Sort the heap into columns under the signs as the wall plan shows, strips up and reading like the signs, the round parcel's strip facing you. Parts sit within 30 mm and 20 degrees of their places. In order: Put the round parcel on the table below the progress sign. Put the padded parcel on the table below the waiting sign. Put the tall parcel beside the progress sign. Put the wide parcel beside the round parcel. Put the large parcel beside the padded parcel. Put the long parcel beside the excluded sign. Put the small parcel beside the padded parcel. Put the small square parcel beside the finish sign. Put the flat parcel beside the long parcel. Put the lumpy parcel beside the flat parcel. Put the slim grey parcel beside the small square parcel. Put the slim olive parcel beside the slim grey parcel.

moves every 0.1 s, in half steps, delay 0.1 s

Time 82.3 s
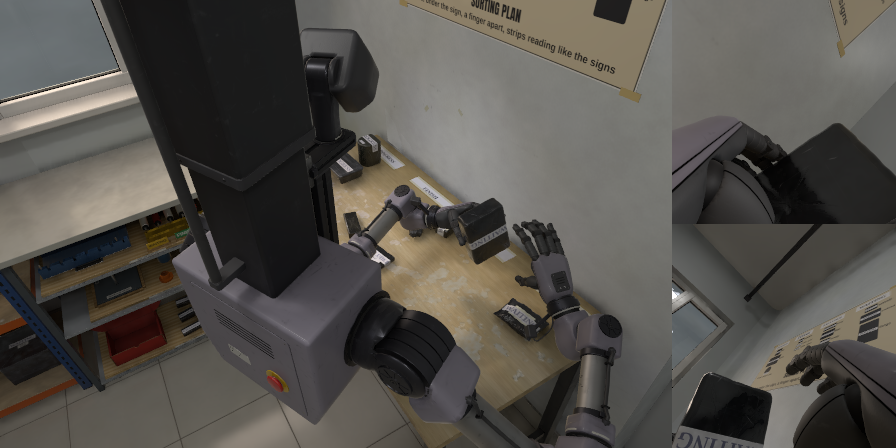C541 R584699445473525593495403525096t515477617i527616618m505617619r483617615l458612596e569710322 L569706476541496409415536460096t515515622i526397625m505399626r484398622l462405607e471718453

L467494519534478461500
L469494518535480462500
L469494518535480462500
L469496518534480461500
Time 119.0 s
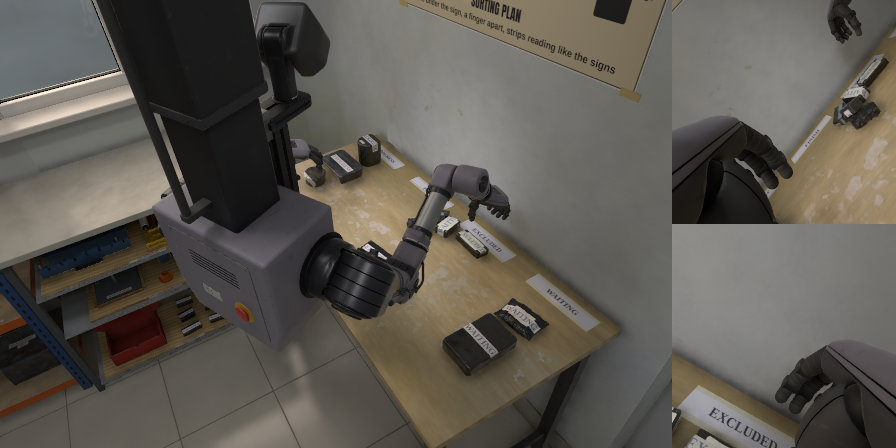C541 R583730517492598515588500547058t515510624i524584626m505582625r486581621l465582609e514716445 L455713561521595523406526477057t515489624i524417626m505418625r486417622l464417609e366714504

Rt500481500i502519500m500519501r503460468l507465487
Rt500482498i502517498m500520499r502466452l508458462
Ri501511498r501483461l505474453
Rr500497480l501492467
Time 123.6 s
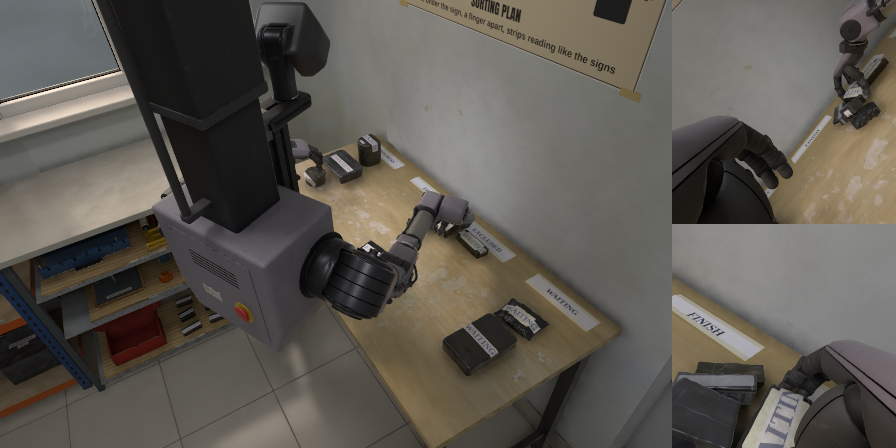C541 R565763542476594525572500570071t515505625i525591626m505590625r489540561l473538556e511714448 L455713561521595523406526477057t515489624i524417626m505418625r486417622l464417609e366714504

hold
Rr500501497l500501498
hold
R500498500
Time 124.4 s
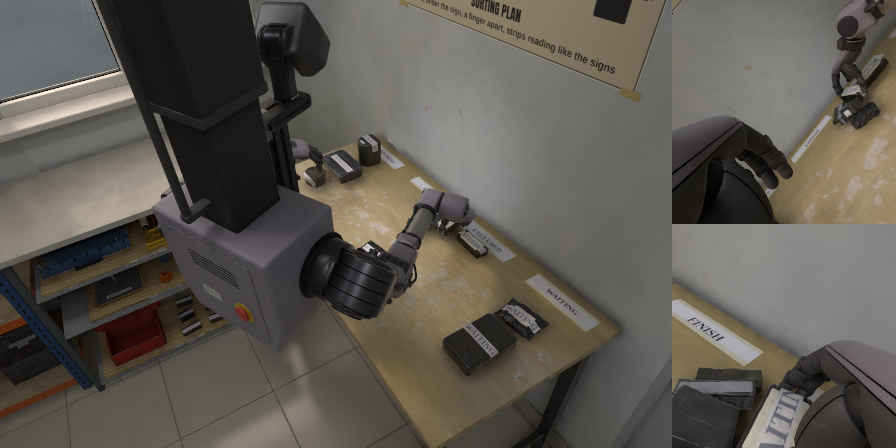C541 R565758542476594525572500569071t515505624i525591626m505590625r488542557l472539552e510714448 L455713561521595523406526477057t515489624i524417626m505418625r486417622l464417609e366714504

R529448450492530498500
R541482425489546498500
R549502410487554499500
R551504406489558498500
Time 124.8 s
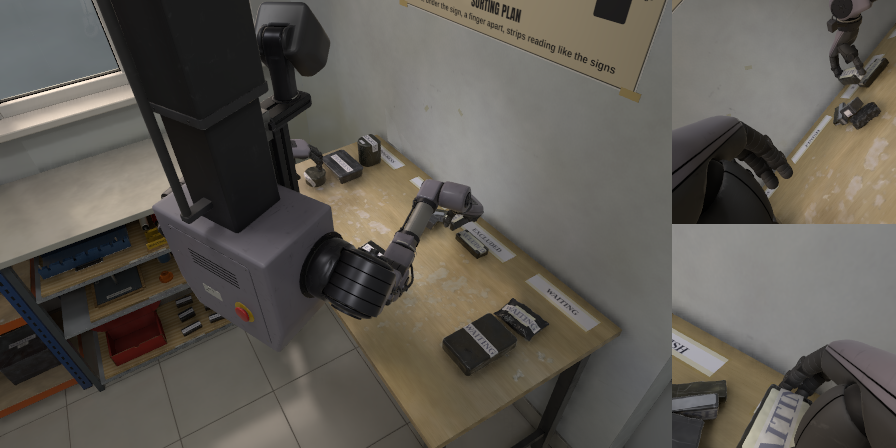C541 R572749531484596524587502549071t515505624i525591626m505590625r488542557l472539551e507718444 L455713561521595523406526477057t515489624i524417626m505418625r486417622l464417609e366714504

R554502407491558497500
R552502408491558497500
R550502409492558496500
R551502406494558494500
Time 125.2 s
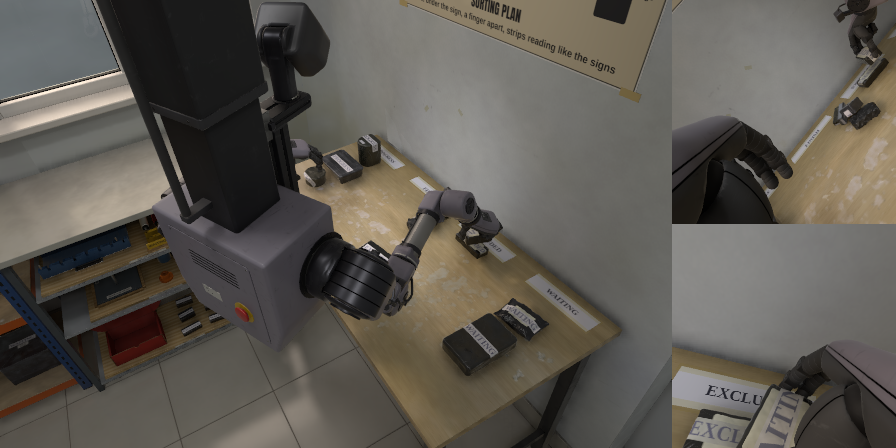C541 R583750511495597523600503510071t515505624i525591626m505590625r488542557l472539551e508723439 L455713561521595523406526477057t515489624i524417626m505418625r486417622l464417609e366714504

R550502409497556495500
R553504405497558495500
R554502407498558494500
R551500411503558493500
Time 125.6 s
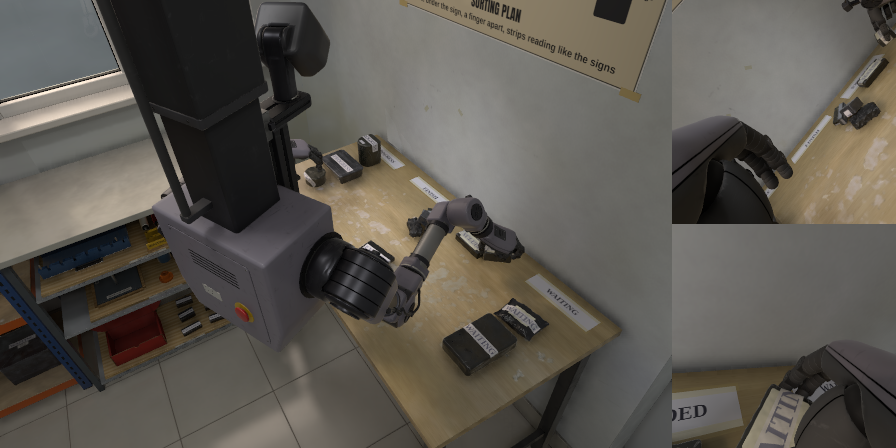C541 R594750492508598520595499468071t515505624i525591626m505590625r488542557l472539551e513726432 L455713561521595523406526477057t515489624i524417626m505418625r486417622l464417609e366714504

R549502410506558494500
R551502406506558494500
R552502408506556494500
R550504412507554493500
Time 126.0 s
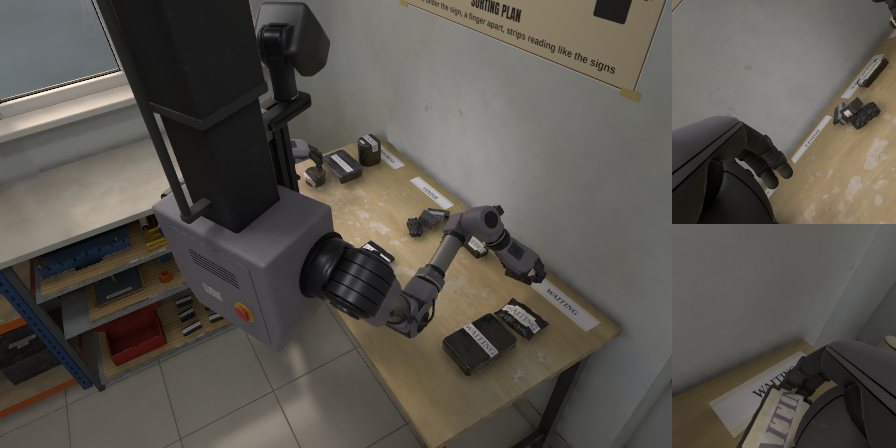C541 R605750473520596519574498433071t515505624i525591626m505590625r488542557l472539551e521727425 L455713561521595523406526477057t515489624i524417626m505418625r486417622l464417609e365714504

R543518424508548494500
R532532440507538496500
R517544465505522497500
R507548486502508499500
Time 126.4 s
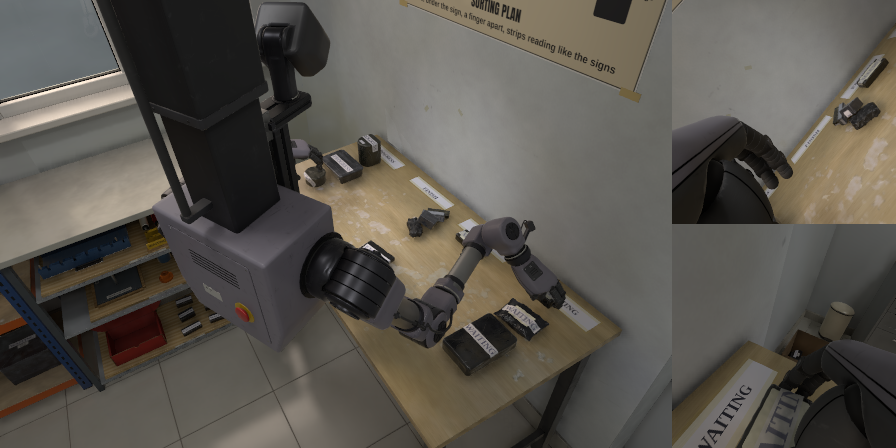C541 R614755458530594516549500413071t515505624i525591626m505590625r488542557l472539551e527727419 L455713561521595523406526477057t515489624i524417626m505418625r486417622l464417609e366714504

R501544497
R500530500
R498516501500500500500
hold
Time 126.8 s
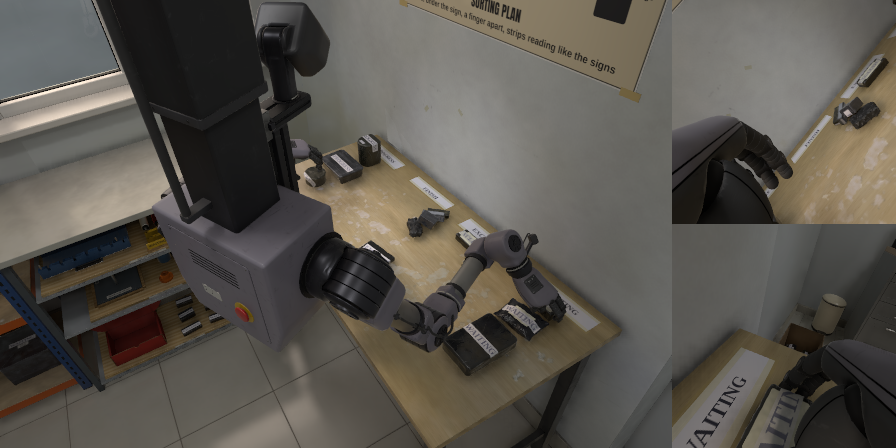C541 R615763457530594516547500412071t515505624i525591626m505590625r488542557l472539551e527727419 L455713561521595523406526477057t515489624i524417626m505418625r486417622l464417609e366714504

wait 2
R500502500t500507500i500496500m500496500
Rt499500500i500499500m500499500
Rt500499500i500501500m500501500
hold
Rt501500500i500502500m500501500
Rt500499500m500502500
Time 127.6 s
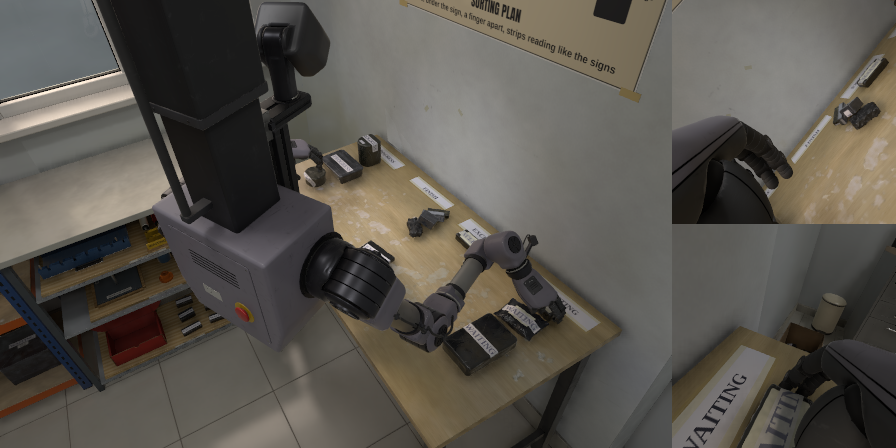C541 R614763457530594516547500412075t515503624i525592625m505592625r488542557l472539551e527727419 L455713561521595523406526477057t515489624i524417626m505418625r486417622l464417609e366714504

Rt500495500i500505500m500505500
Rt500493500i501505500m500506500r500499504l500499504
Rr500498506
Ri500501500r500498506l500499505
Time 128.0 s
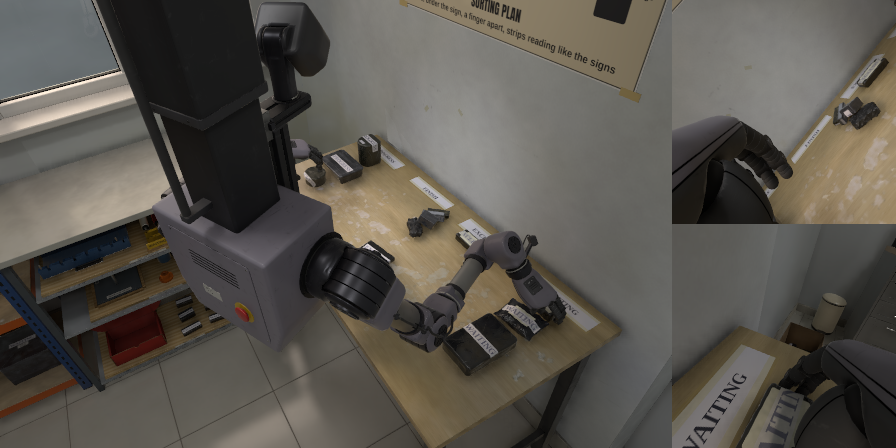C541 R614763457530594516547500412086t515497624i525598625m505597625r488541559l473539554e527727419 L455713561521595523406526477057t515489624i524417626m505418625r486417622l464417609e366714504

R497490499r500499505l500499504
R493474497l500499504
R489454498500496500500t500504500i500496500m500496500r500500503
R481438500497492499500t500506500i500495500m500495500
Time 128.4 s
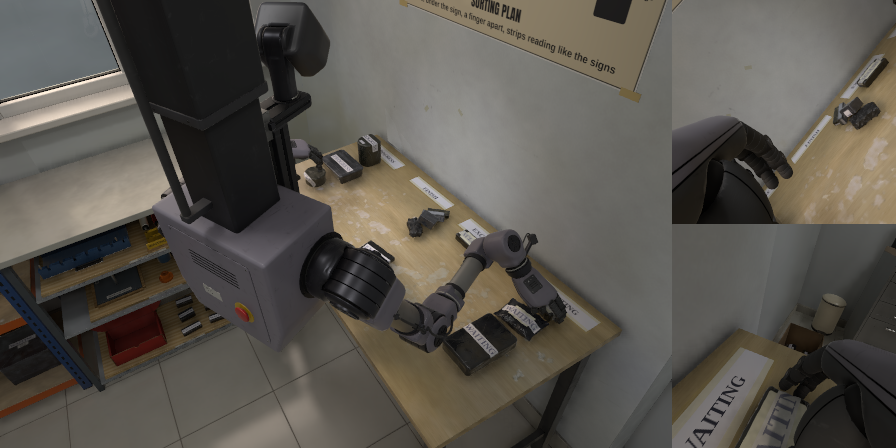C541 R614760457530594517548500412088t515495624i525598625m505598625r489540565l473537559e526728418 L455713561521595523406526477057t515489624i524417626m505418625r486417622l464417609e366714504

R474444512494478499500t500501500i500499500m500499500r500500501
R469470533491460497500t500506500i500498500m500497500r500500499l500500499
R467490544488448496500t500501500m500498500r500501500l500501500
R464494548487444494500t500505500m500497500
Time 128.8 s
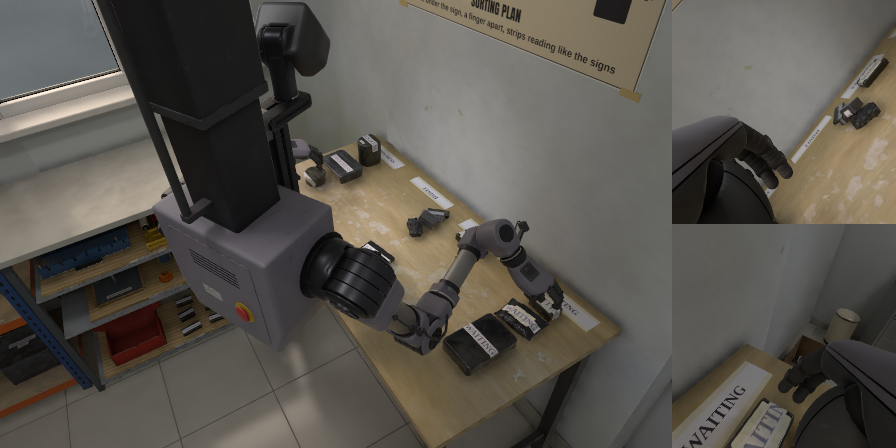C541 R608750461528594518565495424078t515501624i525594625m505594625r489540566l473537559e520730418 L455713561521595523406526477057t515489624i524417626m505418625r486417622l464417609e366714504

R466494546488444493500t500499500m500500501r500500501l500500501
R466494546488444493500m500501500
R464494548488444493500
R466494546491444494500
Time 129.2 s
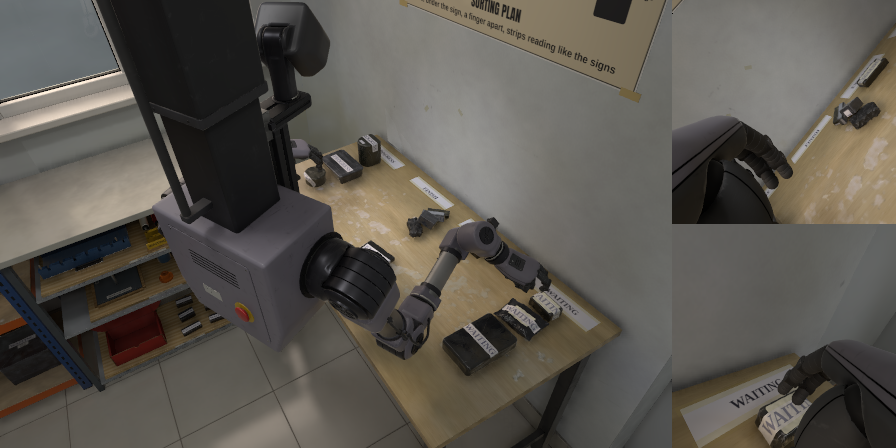C541 R600749471524595519589486458077t515502624i525593625m505593625r489540567l473538560e510733418 L455713561521595523406526477057t515489624i524417626m505418625r486417622l464417609e366714504

R467496548491444494500
R466496546493444493500m500499500
R464494548493442493500
R466494546493442493500
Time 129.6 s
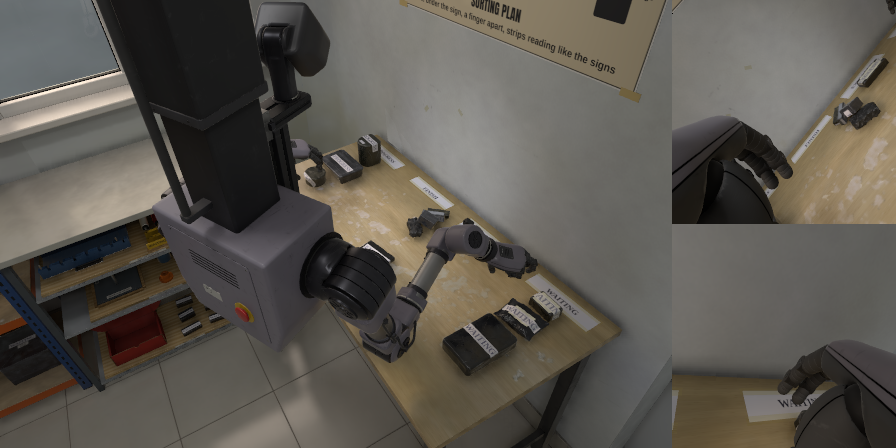C541 R593748481520595522598480498077t515501624i525593625m505593625r489540567l473538560e503734417 L455713561521595523406526477057t515489624i524417626m505418625r486417622l464417609e366714504

R467494548492444491500
R467494548493444490500
R466494546494444492500
R466494546494442492500
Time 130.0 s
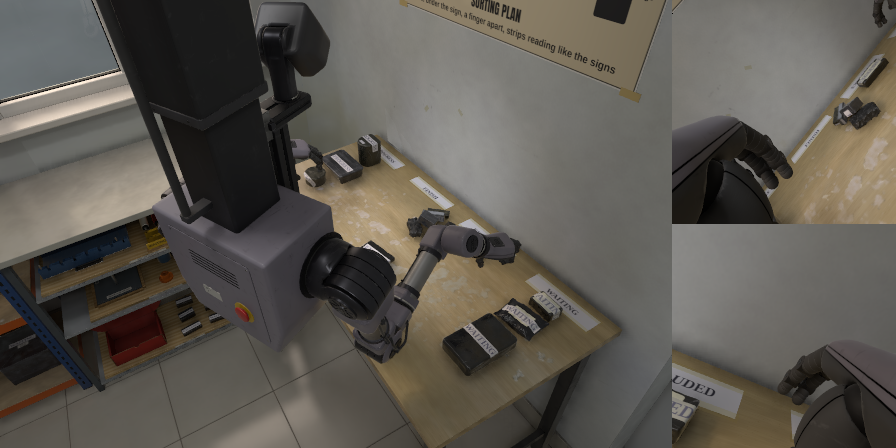C541 R586747491517595524589474538077t515501624i525593625m505593625r489540567l473538560e500735418 L455713561521595523406526477057t515489624i524417626m505418625r486417622l464417609e366714504

R468494545496444491500
R467494548496442491500
R467492548496442491500
R466492546496444491500
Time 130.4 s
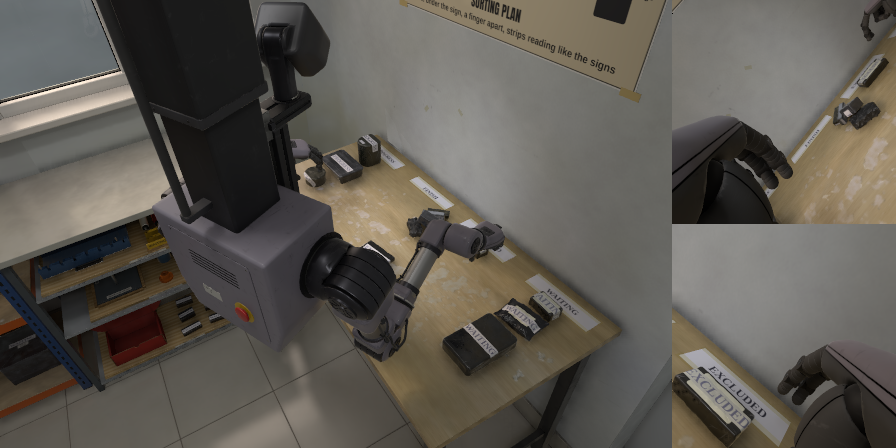C541 R578745501513595527563471572077t515501624i525593625m505593625r489540567l473538560e502734420 L455713561521595523406526477057t515489624i524417626m505418625r486417622l464417609e366714504

R466494546498444489500
R464494548498442489500
R468496545498442489500
R467494548499442488500
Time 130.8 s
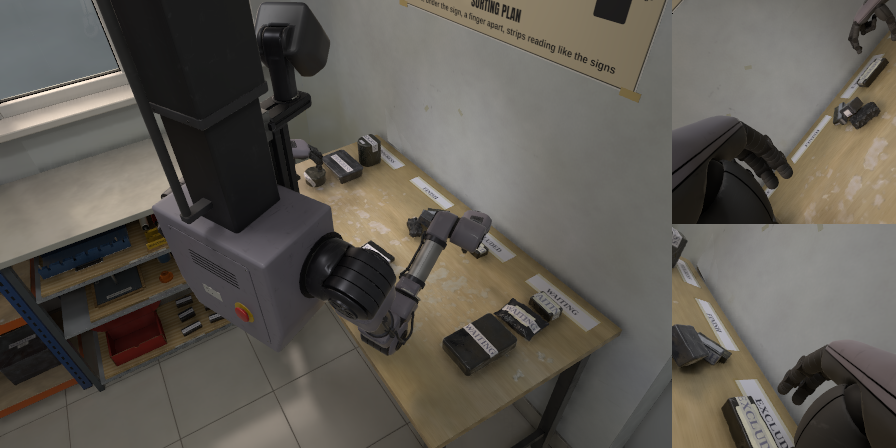C541 R570744511510595530527469591077t515501624i525593625m505593625r489540567l473538560e507732423 L455713561521595523406526477057t515489624i524417626m505418625r486417622l464417609e366714504

R467494548499442488500
R466494546499444488500
R466496546499444488500
R466496546499444488500
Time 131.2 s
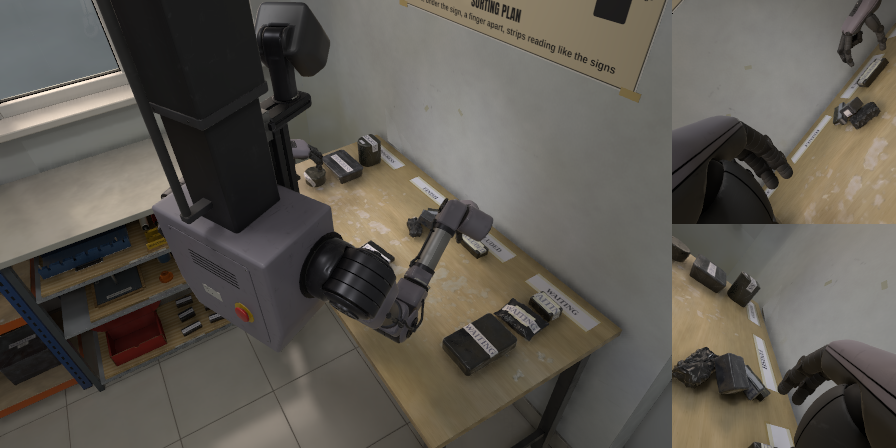C541 R563743522506594533485468594077t515501624i525593625m505593625r489540567l473538560e513727430 L455713561521595523406526477057t515489624i524417626m505418625r486417622l464417609e366714504

R466494546501444487500
R467492548502442484500
R467494548502442484500
R466494546503444486500
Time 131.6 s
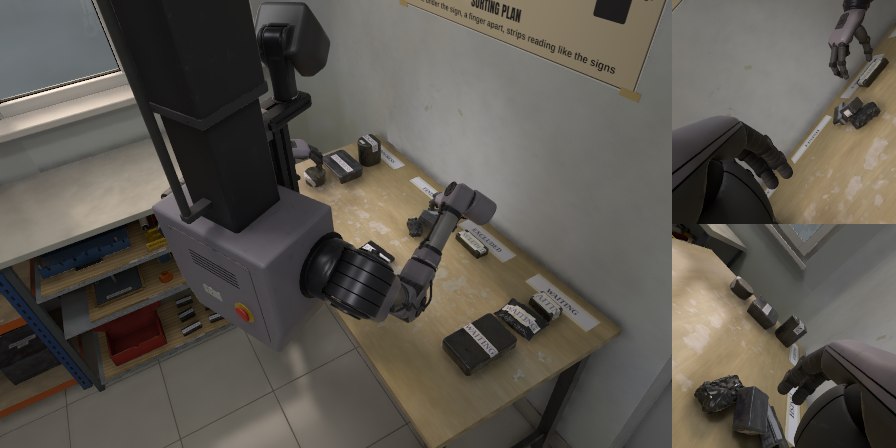C541 R556742532502594535445472579077t515501624i525593625m505593625r489540567l473538560e519718440 L455713561521595523406526477057t515489624i524417626m505418625r486417622l464417609e366714504

R469504544503452486500
R476520540502462489500
R482534531501474494500
R492538520501488497500
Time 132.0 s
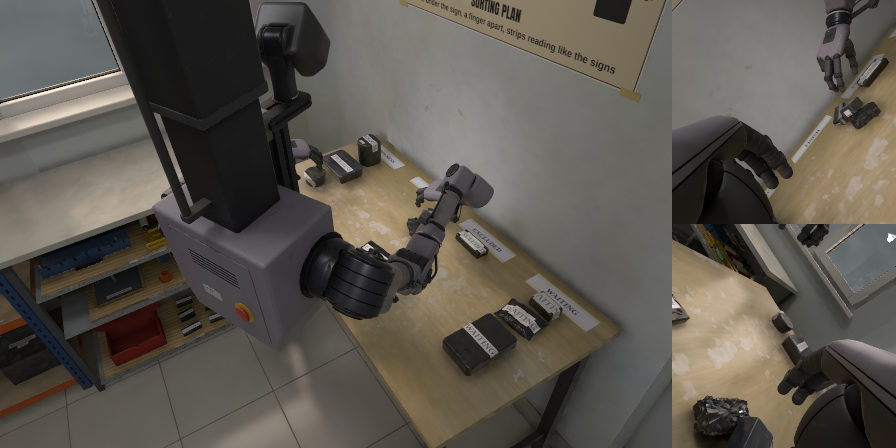C541 R550744541498593537421476556077t515501624i525593625m505593625r489540567l473538560e523707450 L455713561521595523406526477057t515489624i524417626m505418625r486417622l464417609e366714504

R498530511
hold
hold
hold
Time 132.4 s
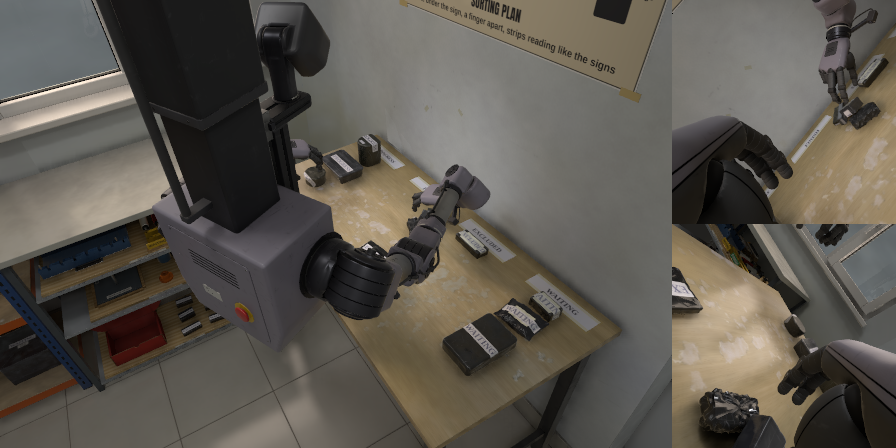C541 R549749543498593537419477554077t515501624i525593625m505593625r489540567l473538560e523706451 L455713561521595523406526477057t515489624i524417626m505418625r486417622l464417609e366714504

hold
R500508500
R499516503
R500526507
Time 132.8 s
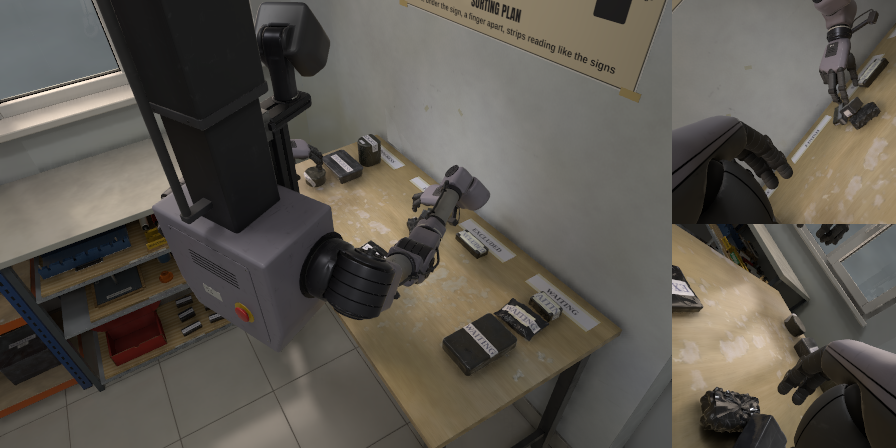C541 R549750543498593537419477554077t515501624i525593625m505593625r489540567l473538560e524705451 L455713561521595523406526477057t515489624i524417626m505418625r486417622l464417609e366714504

R499532510
R499534510
R499532510
R498526508
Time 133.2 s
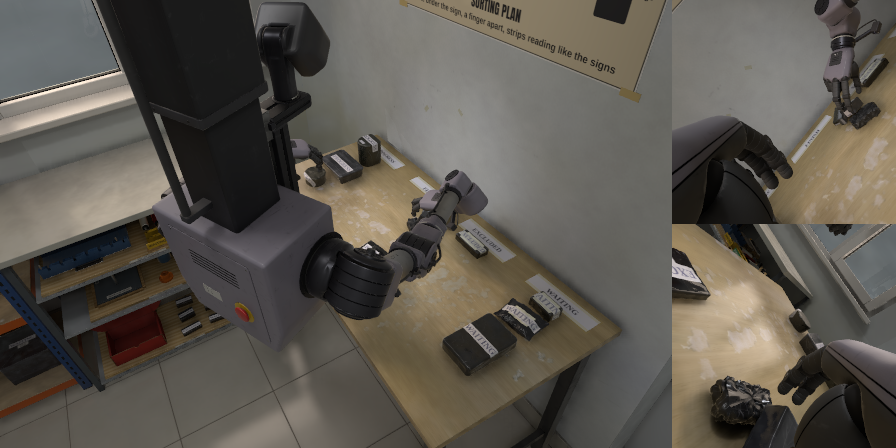C541 R549757545498593537419477554077t515501624i525593625m505593625r489540567l473538560e525701453 L455713561521595523406526477057t515489624i524417626m505418625r486417622l464417609e366714504

R500520507
R501512504
hold
hold
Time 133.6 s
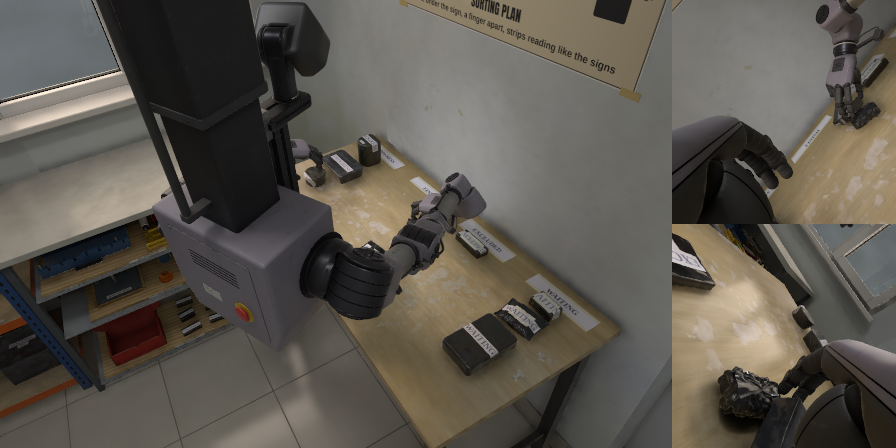C541 R549760546498593537419477554077t515501624i525593625m505593625r489540567l473538560e527698455 L455713561521595523406526477057t515489624i524417626m505418625r486417622l464417609e366714504

Rt500501500i500498500m500498500
Rt500505500i500495500m500495500
Rt500508500i499492500m500492500
Rt500511500i499490500m500490500
Rt500511500i499490500m500489500
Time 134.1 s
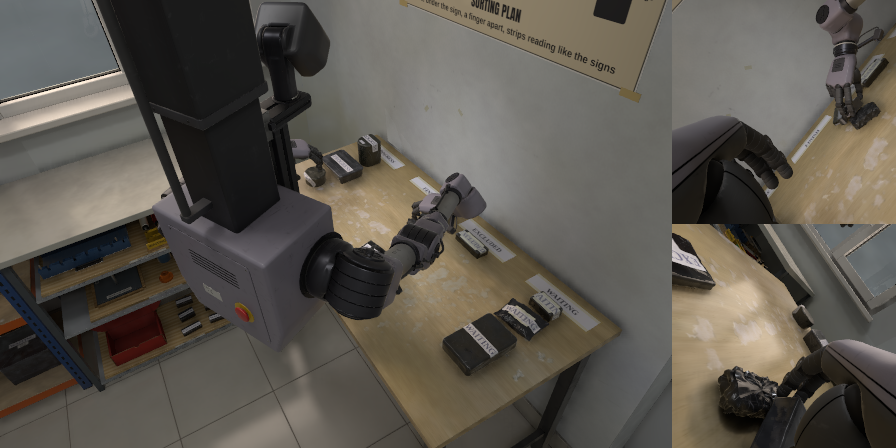C541 R549760546498593537419477554061t515509625i524584625m505584625r489540567l473538560e527698455 L455713561521595523406526477057t515489624i524417626m505418625r486417622l464417609e366714504

Rt500511500i499489500m500489500
Rt500501500i500499500m500500499r500500499
Rt500507499i500499499m500499499r500500498l500500498
Rt501513499i500497500m500497499r500500497
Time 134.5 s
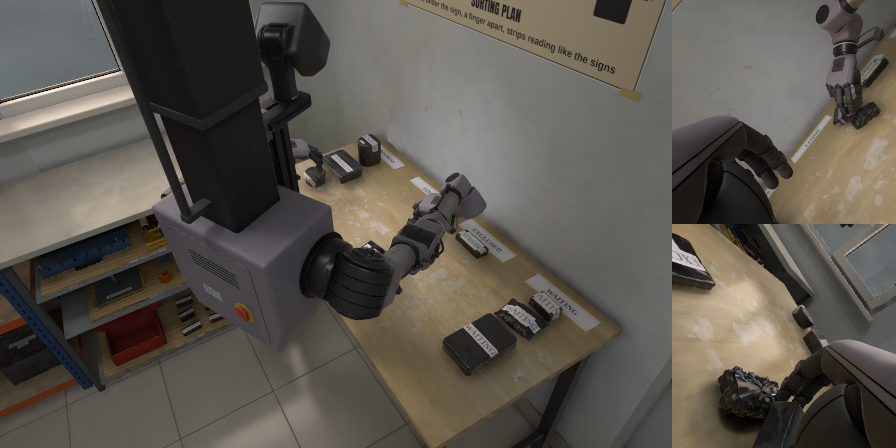C541 R549760546498593537419477554055t515511625i524581625m505581625r489540566l473538560e527698455 L455713561521595523406526477057t515489624i524417626m505418625r486417622l464417609e366714504

Rt501514498i500494499m500494499r500500497l500500497
Rt501515498i499491499m500491498r500500497
Rr500500497l500500498
Rm500491499r500500497l500500498
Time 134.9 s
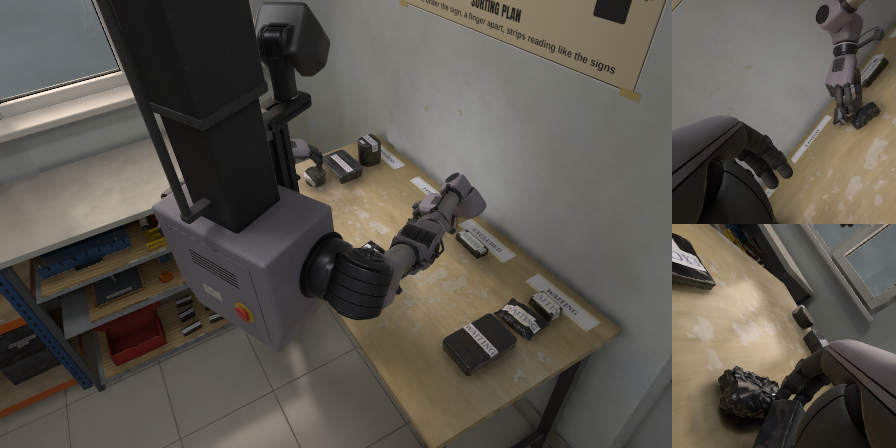C541 R549760546498593537419477554053t515513624i524580625m505580625r489540562l473538556e527698455 L455713561521595523406526477057t515489624i524417626m505418625r486417622l464417609e366714504

Rm500492499r500500497l500500498
hold
Rr500501497l500501498
hold
R500498500
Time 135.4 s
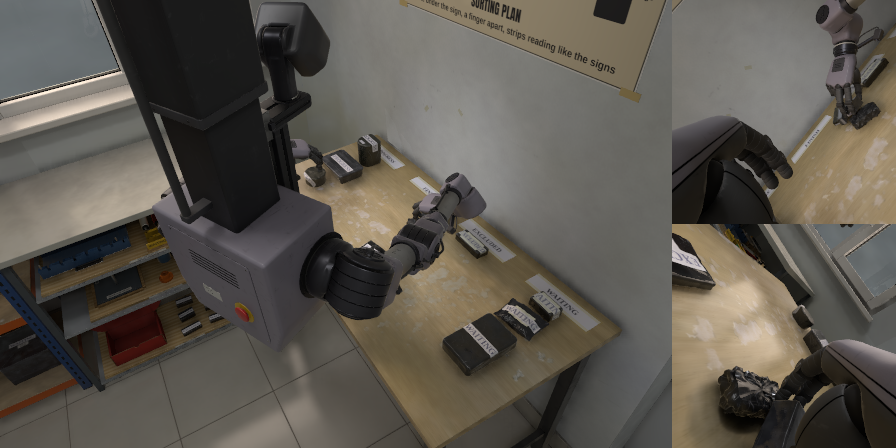C541 R549760546498593537419477554053t515513624i524580625m505580625r488541558l473538554e527698455 L455713561521595523406526477057t515489624i524417626m505418625r486417622l464417609e366714504

R500484500r500501499l500501498
R500466500
R500450500
R500444500
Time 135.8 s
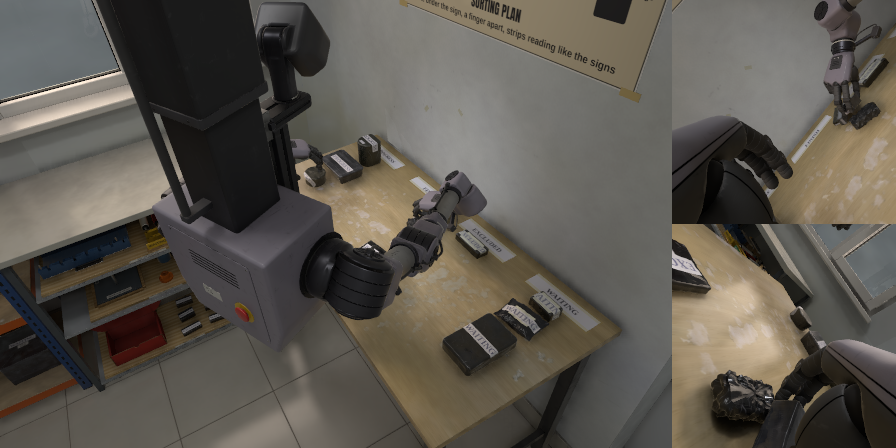C541 R549755546498593537419477554053t515513624i524580625m505580625r488542556l472539552e525701454 L455713561521595523406526477057t515489624i524417626m505418625r486417622l464417609e366714504

R500448500
R497458499
R497476499
hold
